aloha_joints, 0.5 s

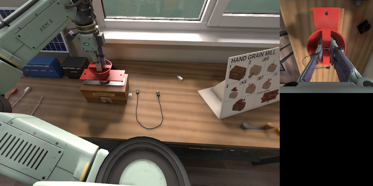R joints -81 107 69 102 -112 -106 63, 629 205 1015, -1 0 -100, 100 0 -1, 19. Torso joints 618. Base. Camera 231 4 1341, 61 4 -79, 6 -100 0
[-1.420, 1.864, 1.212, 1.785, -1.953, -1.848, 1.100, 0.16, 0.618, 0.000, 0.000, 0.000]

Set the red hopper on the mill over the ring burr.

[-1.422, 1.848, 1.222, 1.801, -1.938, -1.838, 1.095, 0.08, 0.619, 0.000, 0.000, 0.000]
